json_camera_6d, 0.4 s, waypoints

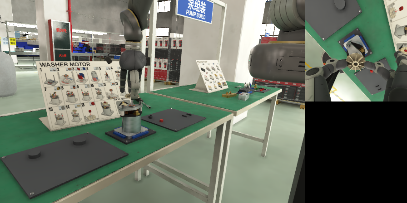R -79 -20 802, -4 97 24, -21 -25 95, 44, tips 0 -36 158, 30 112 166, 0 32 160, -30 113 166. Base. Camera 328, 5 -97 -24
{"arm": {"position": [-0.079, -0.020, 0.802], "rotation": [-0.977, 0.010, -0.215, -0.211, -0.248, 0.946], "gripper": 0.044, "thumb": [0.000, -0.036, 0.158], "index": [0.030, 0.112, 0.166], "middle": [0.000, 0.032, 0.160], "ring": [-0.030, 0.113, 0.166]}, "base": [0.000, 0.000, 0.000]}

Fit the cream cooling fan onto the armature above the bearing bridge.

{"arm": {"position": [-0.080, -0.020, 0.803], "rotation": [-0.977, 0.008, -0.215, -0.210, -0.248, 0.946], "gripper": 0.029, "thumb": [0.000, -0.033, 0.157], "index": [0.030, 0.113, 0.166], "middle": [0.000, 0.027, 0.158], "ring": [-0.030, 0.114, 0.165]}, "base": [0.000, 0.000, 0.000]}
